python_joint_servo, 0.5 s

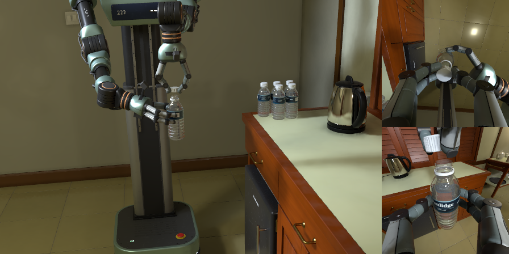R joints 39 -11 36 72 -59 -8, 666 85 190, 33 91 -26, 94 -35 0, 44, tips 0 -30 145, 12 30 146, -12 31 146. L joints 61 -15 42 -7 -104 104, 669 90 280, 1 0 -100, 4 -100 0, 19, tips 0 18 145, 12 -15 145, -12 -21 147. Torso joints 890. Camera 2090 -8 642, -94 10 -33, 12 99 -4
right.servo_j([0.677, -0.187, 0.625, 1.263, -1.022, -0.145])
right.gripper.move(0.044)
right.move_thumb(0.000, -0.030, 0.145)
right.move_index(0.012, 0.030, 0.146)
right.move_middle(-0.012, 0.031, 0.146)
left.servo_j([1.072, -0.260, 0.736, -0.127, -1.810, 1.812])
left.gripper.move(0.019)
left.move_thumb(0.000, 0.018, 0.145)
left.move_index(0.012, -0.015, 0.145)
left.move_middle(-0.012, -0.021, 0.147)
torso.move(0.890)

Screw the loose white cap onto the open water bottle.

right.servo_j([0.674, -0.187, 0.631, 1.261, -1.023, -0.142])
right.gripper.move(0.029)
right.move_thumb(0.000, 0.000, 0.133)
right.move_index(0.012, 0.007, 0.139)
right.move_middle(-0.012, 0.007, 0.139)
left.servo_j([1.080, -0.254, 0.680, -0.121, -1.763, 1.815])
left.gripper.move(0.004)
left.move_thumb(0.000, 0.003, 0.138)
left.move_index(0.012, -0.010, 0.143)
left.move_middle(-0.012, -0.003, 0.140)
